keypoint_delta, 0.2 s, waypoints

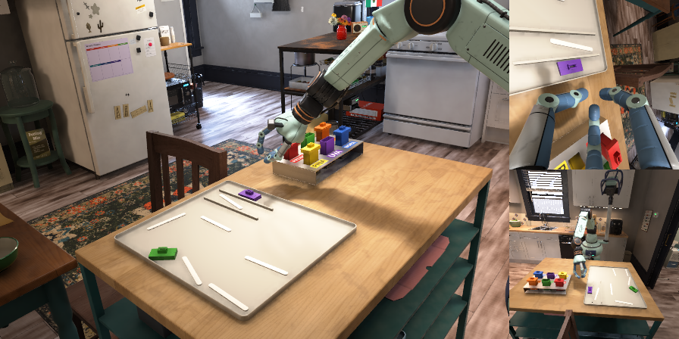R 6 456 1140, -62 76 22, -7 -33 94, 21, tips 0 -19 146, 16 9 147, -16 10 146. Base. Camera 574, -3 40 92, 100 6 0

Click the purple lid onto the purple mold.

R462524484498497489492503474t500504500i496498500m504498500 B500500500
